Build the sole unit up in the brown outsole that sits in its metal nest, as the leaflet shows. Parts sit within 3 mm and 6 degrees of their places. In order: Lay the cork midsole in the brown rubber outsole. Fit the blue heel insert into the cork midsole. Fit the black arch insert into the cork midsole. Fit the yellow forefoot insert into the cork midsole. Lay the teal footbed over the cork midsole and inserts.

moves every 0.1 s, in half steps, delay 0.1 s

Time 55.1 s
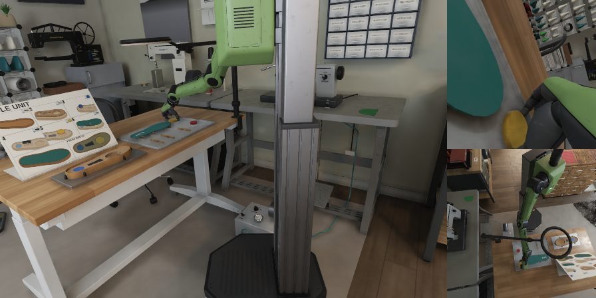C523 R421612650522585547409500542033t515513624i515580625m506543574r490540566e491543581

Rt500502500i500497500
Rt500506500i500493500m500500498r500500498
Rt501511499i501490499m501500497r500500497
R502500501i501489499
R502498501t500513498i501488498m500500497r500500497
R502484501501502498500m500500497r500500497
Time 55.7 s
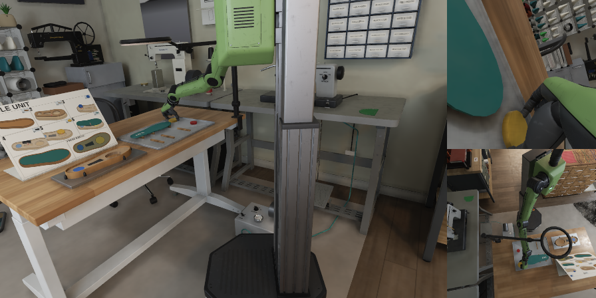C523 R421612650522585547409500542032t515514624i515578625m507543571r490540563e491544581

R502468501503504497500m500500497
R516452494502510499500m500500497r500500497
R538446484500520500500
R559452472499528502500t501512499m500500497r500501497
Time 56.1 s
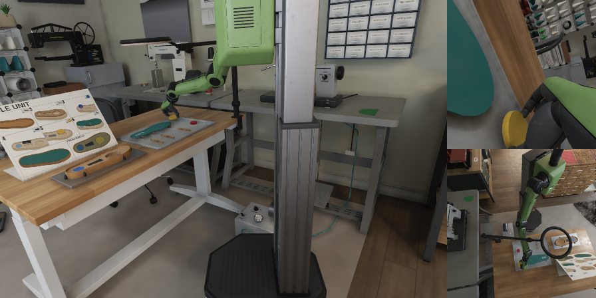C523 R424604649526584547412501547031t515514624i515578625m506543568r490541560e499543585

R571464465497534503500
R575476464498538501500m500500497r500501498
R572484467498540501500
R568488468498540499500
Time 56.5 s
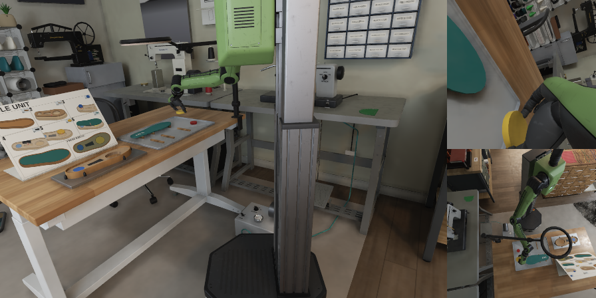C523 R439597642535586538426500568031t515514624i515578625m506543565r490542557e512542589

R567490470499538498500m500501499r500501499
R565492471501538498500
R564494473501540496500
R564496473503540497500
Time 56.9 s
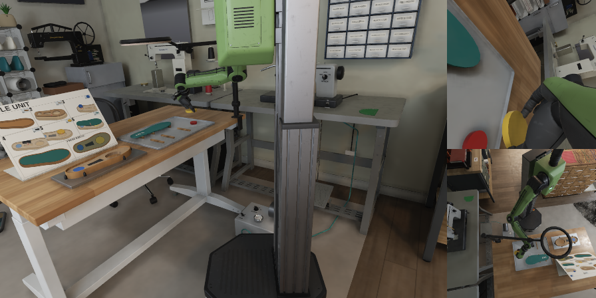C523 R455595634545585525451500587032t515514624i515578625m506544563r490543556e518541590

R562498475503538497500
R562498475506536495500
R557498477506534495500
R545500482506526495500
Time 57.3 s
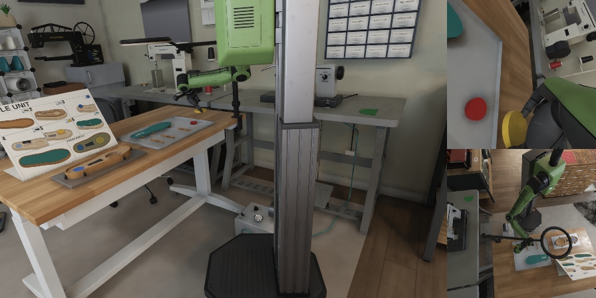C523 R467594629552584517473497596032t515514624i515578625m506544563r490543556e522541589

R529500488503518497500
R515500492
hold
hold
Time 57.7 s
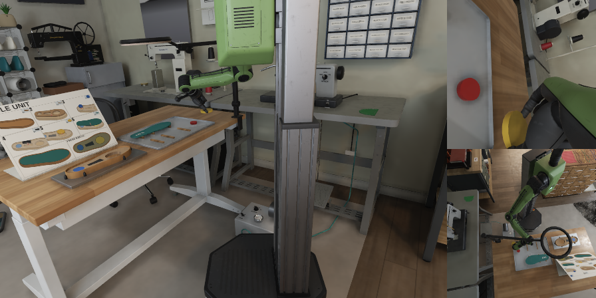C523 R473594626555583513484496599032t515514624i515578625m506544563r490543556e523541589

hold
B500500502
B500500508
B500500519
B500500530
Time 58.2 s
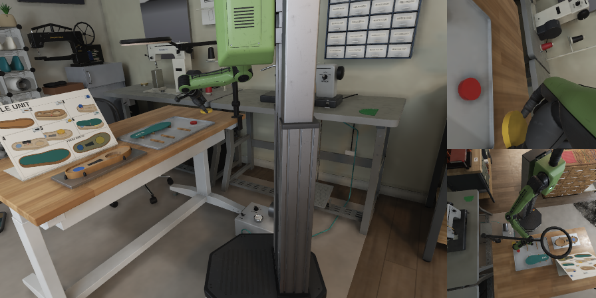C523 R471595625555583513482496598032t515514624i515578625m506544563r490543556e521541589

R496498499 B500500539
B500500547
B500500556
B500500563
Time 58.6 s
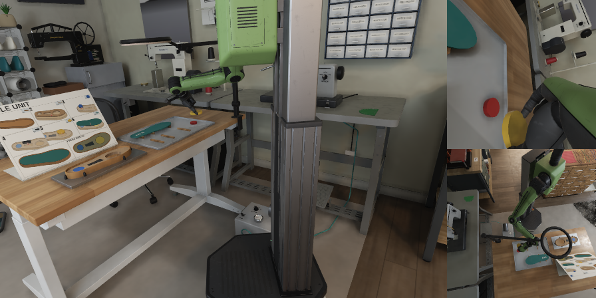C523 R453594617552583520470496595032t515514624i515578625m506544563r490543556e506541586

B500500569
R499498498 B500500573
B500500578
B500500580
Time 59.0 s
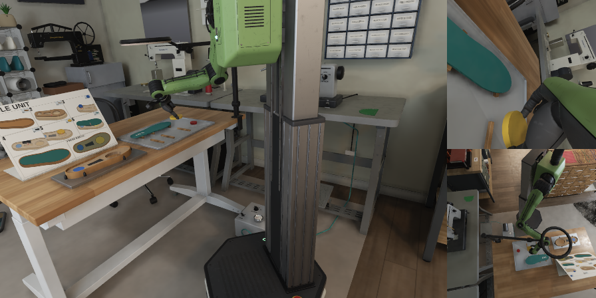C523 R427594597547583530451496587032t515514624i515578625m506544563r490543556e484541578

B500500581
B500500582
B500500581
B500500578
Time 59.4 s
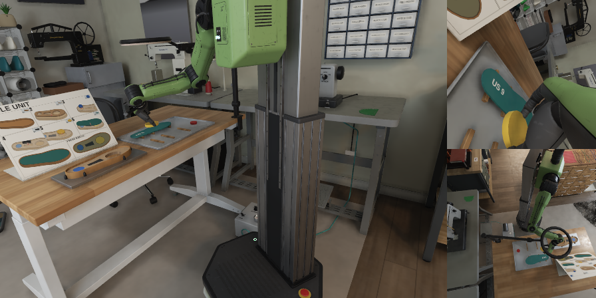C523 R400594565537583542429496570032t515514624i515578625m506544563r490543556e463541564

B500500574
B500500569
B500500562
B500500555
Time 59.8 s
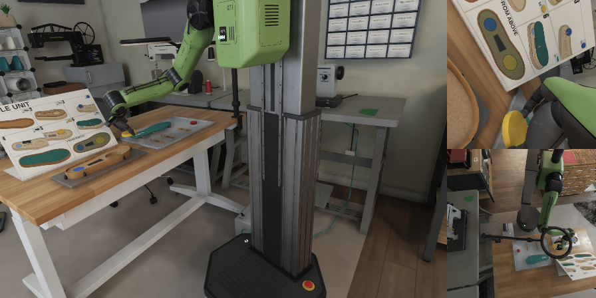C523 R387594539529583548417496556032t515514624i515578625m506544563r490543556e448541548

R502500501 B500500548
B500500539
B500500529
R499500502 B500500519
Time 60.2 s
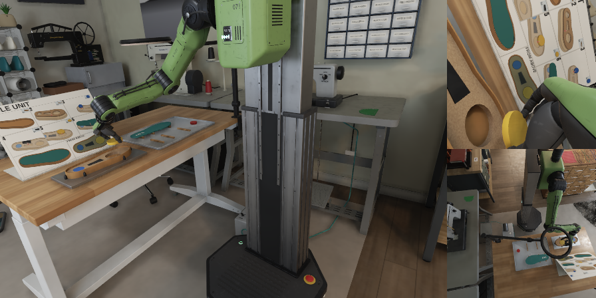C523 R381594519522583552410496544032t515514624i515578625m506544563r490543556e441541538

B500500509
hold
R502500501
hold
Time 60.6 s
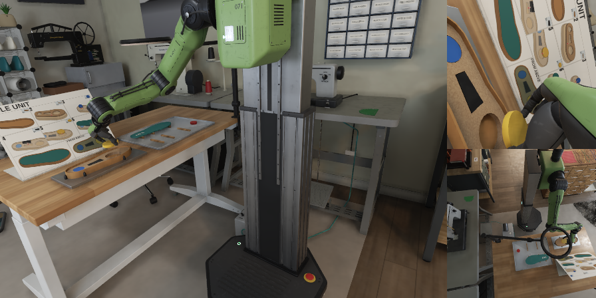C523 R380594516520583552409496542032t515514624i515578625m506544563r490543556e440541537

hold
hold
R500518500499500498500
R500534500495502496500
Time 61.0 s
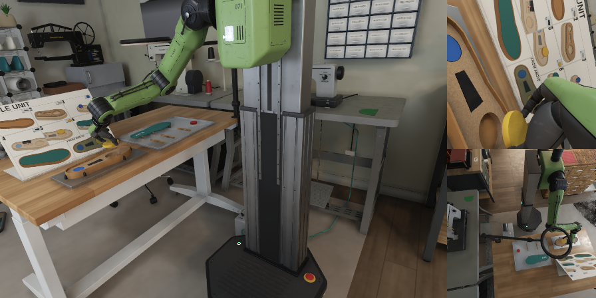C523 R380596516521583552409497542032t515514624i515578625m506544563r490543556e440542536

R500544500493502496500
R498542499495500496500
R498532499495500496500
R498518499
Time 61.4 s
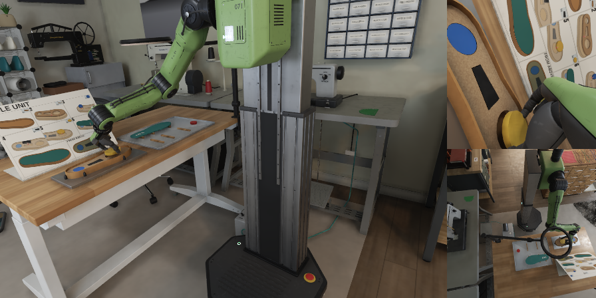C523 R380604516524584549410501543032t515514624i515578625m506544563r490543556e442545534

hold
hold
R502500501
hold
hold
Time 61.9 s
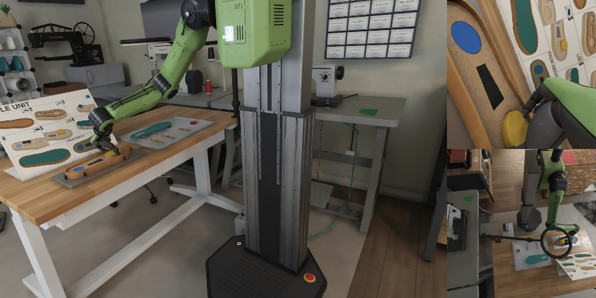C523 R380605516524584548410501543032t515514624i515578625m506544563r490543556e442545534

hold
R501500498
R499498498
hold
R501500498
hold
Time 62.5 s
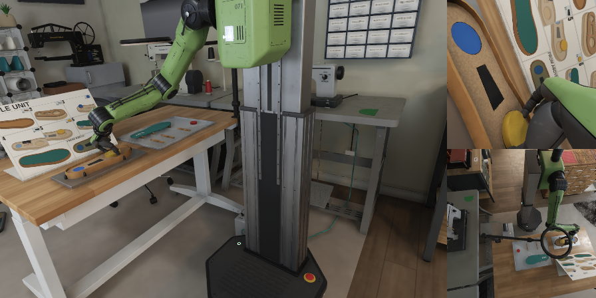C523 R380605516524584548410502543033t515514625i515578625m506544563r490543556e442545533

hold
R500498500t500506500i501494500
Rt500501500i500499500
R500496500t500499500i500502500
R500492500t500497500i500503500
R501478498504500501500t500496500i500504500
R501466498506500502500t500496500
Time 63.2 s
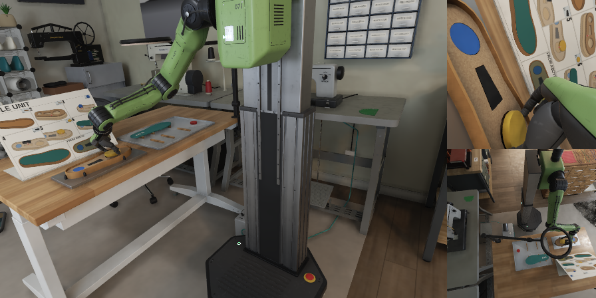C523 R380602515524584549410500543038t515510625i515582625m506544563r490543556e441544534

R500464500506500502500t500498500i500503500m500499504r500499504
R500468500506500502500m500500506r500498506
R500480500m500500506r500497507
Rm500500506r500499505
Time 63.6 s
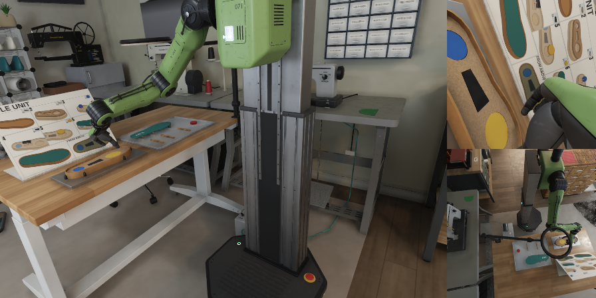C523 R380596516523582552410498543040t515509625i515584625m506544569r490540562e440542535

Rm500500505r500500504
hold
Rm500500502r500500502
B500500493
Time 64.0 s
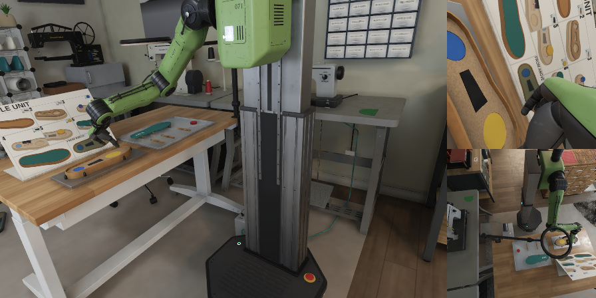C523 R380596516523582552410498543040t515509625i515584625m506544573r490540565e440542535

B500500480
R502500501 B500500465
B500500452
R501500502 B500500442
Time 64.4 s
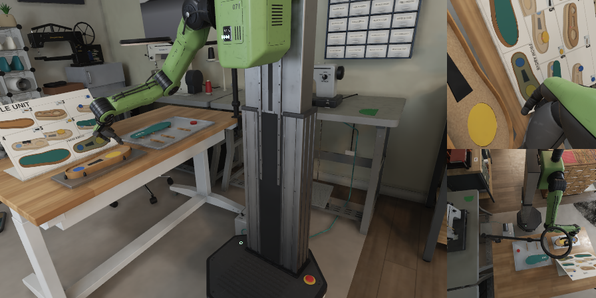C523 R384596529528582550414498551040t515509625i515584625m506544574r490540566e445542543

R501500502 B500500434
B500500428
B500500426
R502500501500502500500 B500500426
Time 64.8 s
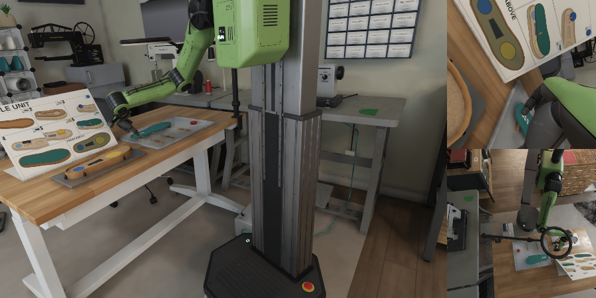C523 R397597559537582543427498568040t515509625i515584625m506544574r490540566e459542560

B500500430
B500500436
B500500445
B500500456
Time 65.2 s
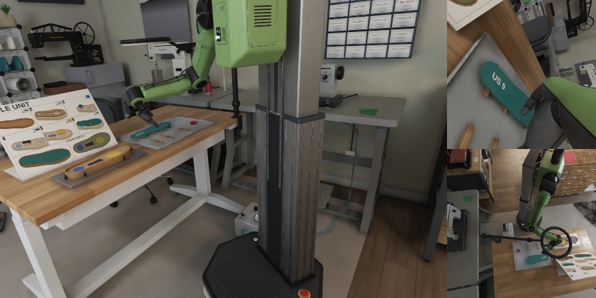C523 R414597584545582534442498581040t515509625i515584625m506544574r490540566e475542572

R499498498 B500500469
R499498498500498500500 B500500483
R497498497
hold
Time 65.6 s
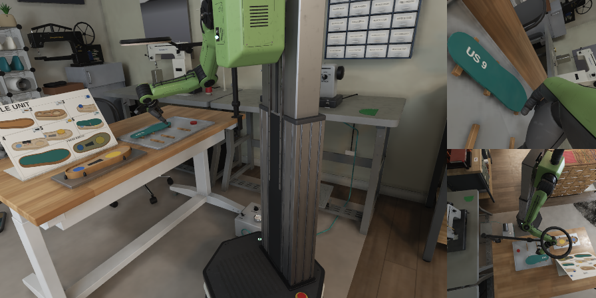C523 R420597591547582532446498584040t515509625i515584625m506544574r490540566e481542576

hold
hold
hold
R487502509499494502500t500492500i500509500
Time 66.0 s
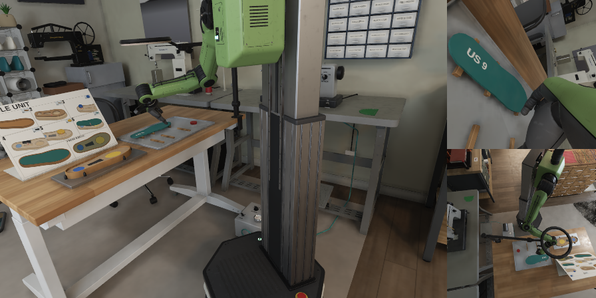C523 R420596590547582532446498584040t515509625i515584625m506544574r490540566e480543575

R471504519499486504500t500483500i500514501
R460506528499478502500
R454506534499472502500i500509499
R453506538500468500500
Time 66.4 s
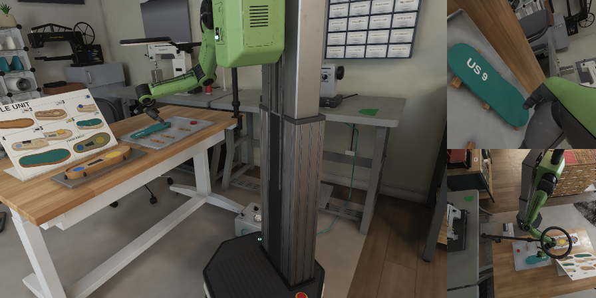C523 R410598597539583539432498573064t515492624i515599626m506544574r490540566e479541577

R455504541501468496500
R459506538503470497500
R467508534503472497500
R477512527501478498500
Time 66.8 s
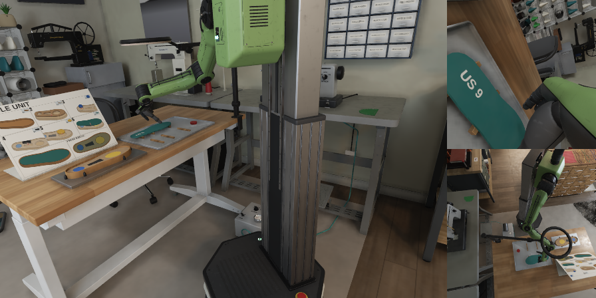C523 R402599606533581548418500557064t515492624i515598626m506544574r490540566e477538578

R485512516500486500500
R493508508
hold
hold
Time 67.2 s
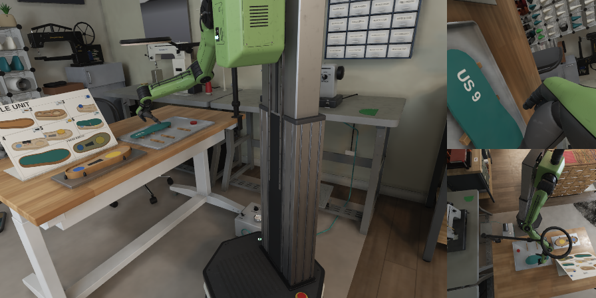C523 R400601607531581549416500554064t515492624i515598626m506544574r490540566e477538578

R501500498
R501504498
R501522498495498503500
R502540499492498506500
R504546499490500505500
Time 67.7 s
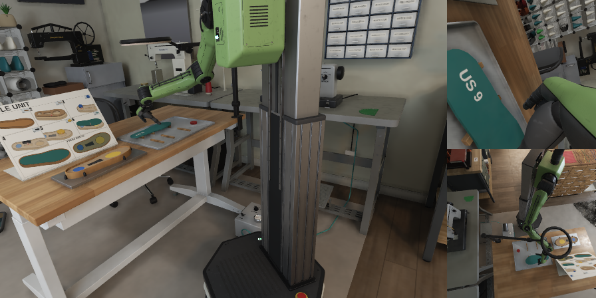C523 R401606607529584547415500553064t515492624i515598626m506544574r490540566e478540577

R502538499492500506500
R500522500
hold
R501500498500500500500
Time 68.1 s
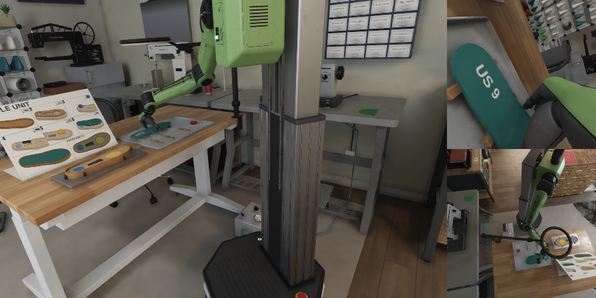C523 R401611607527586543415500553064t515492624i515598626m506544574r490540566e478541576

hold
Rt500504500i500500499
R500500500t500505500i500499499
hold
Rt500504500
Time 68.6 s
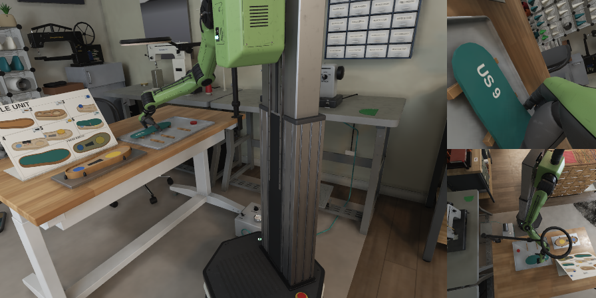C523 R401611607527586543415500553058t515496624i515595627m506544574r490540566e478541576

Rt500505500i500507498
Rt500502500i500506498
Rt500507501i500498500m500500499r500500499
Rt500511501i501488502m500500497r500500497
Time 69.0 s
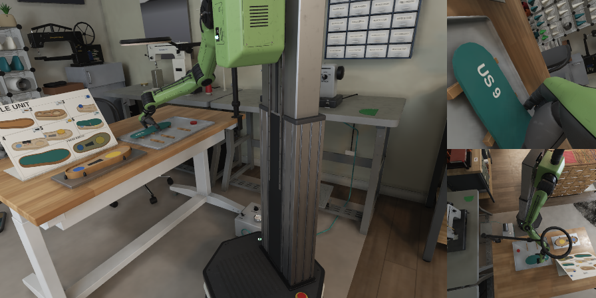C523 R401611607527586543415500553056t515499624i515596627m506544574r490540566e478541576

R500496500t500516501i501485502
R500484500502500499500t500517501i500488502m500500497r500500497
R501468496504502499500t500519501m500500497r500500497
R503454484504512499500i500490501m500500497
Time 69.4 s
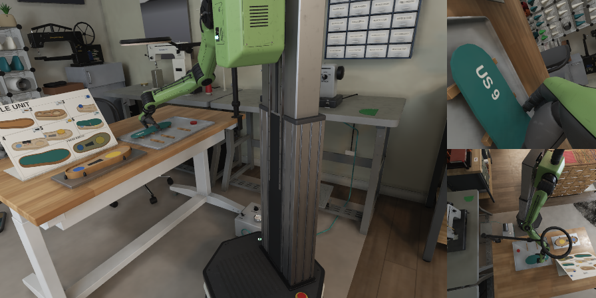C523 R401608607527585545416499553054t515499625i515592627m506544570r490540562e478540577

R507450471502524499500t501518501m500500497r500500497
R511460457498532499500i500488501m500500497r500501497
R514474452496536501500
R518478453495538503500i500489501m500500497r500501497
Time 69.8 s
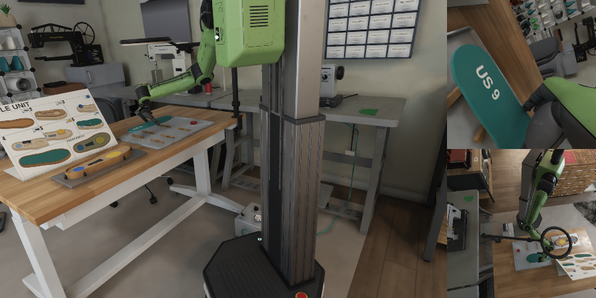C523 R403600600535585539426499568054t515499625i515592627m506544567r490541559e475541575

R521476456497538503500
R523474459498536506500
R523472465500532506500m500501498r500501499
R520476475503524505500
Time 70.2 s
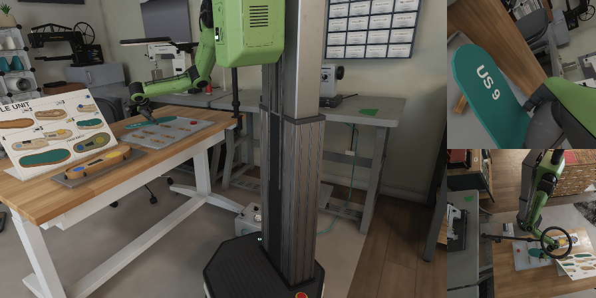C523 R408594589540588526450497586054t515499625i515592627m506544564r490542556e473543572

R515482484501516504500
R509492492501510502500
hold
hold
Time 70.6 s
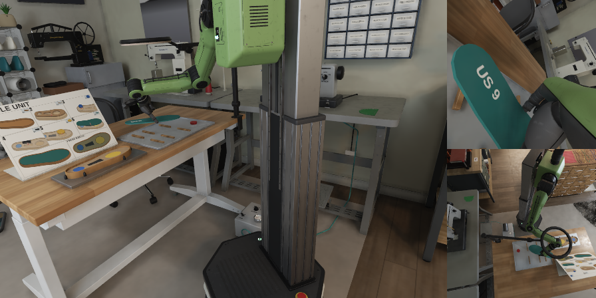C523 R410592587540588524457495590054t515499625i515592627m506545563r490542556e473543572

hold
hold
hold
hold
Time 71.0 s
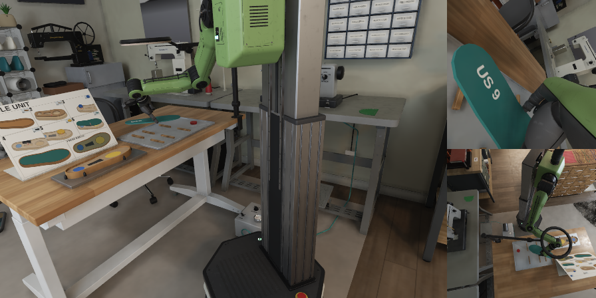C523 R410592587541588524457495590054t515499625i515592627m506545563r490542556e473543572

hold
B500500503
B500500512
B500500527
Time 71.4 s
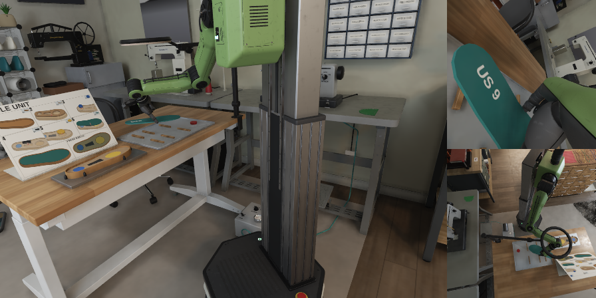C523 R409592585540588524456495590054t515499625i515592627m506545563r490542556e472543571

B500500542
R499498498 B500500554
R499498498 B500500563
R499498498500498500500 B500500570
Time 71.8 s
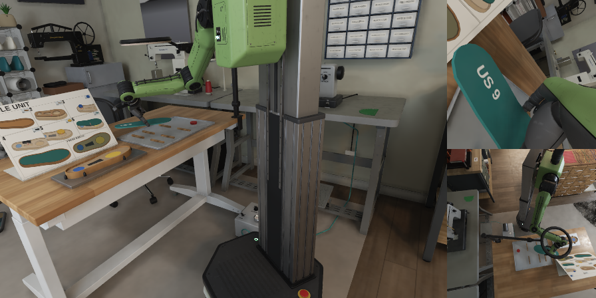C523 R397592569537588529445495583054t515499625i515592627m506545563r490542556e460543561

B500500574
B500500575
B500500573
B500500568
